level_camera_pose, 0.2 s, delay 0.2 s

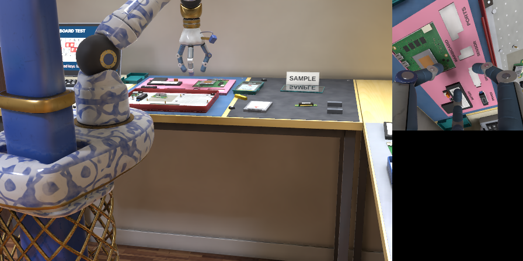R -23 385 1882, 0 100 2, -92 0 -39, 59, tips 0 -37 147, 33 19 146, -33 19 146. Base. Camera 1261, -1 31 95, 100 3 0
R494596721500600502408500461059t500500500i500500500m500500500 B500500500

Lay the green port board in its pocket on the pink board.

R476596701500600500402500481040t500507499i493496499m507496499
